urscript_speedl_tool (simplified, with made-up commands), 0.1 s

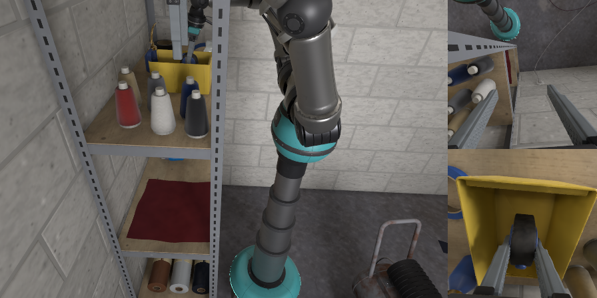R -124 401 1107, -20 98 3, -6 2 -100, 32. L -82 185 593, 0 100 0, -3 0 -100, 80. Camera 1079, 2 61 80, 100 -4 0

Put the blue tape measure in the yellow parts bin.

right: speedl(in_tool([0.005, 0.004, 0.145, 0.00, 0.01, -0.04]), a=5)
right: rq_move(255)
left: speedl(in_tool([0.000, 0.000, 0.000, 0.00, 0.00, 0.00]), a=5)
left: rq_move(0)
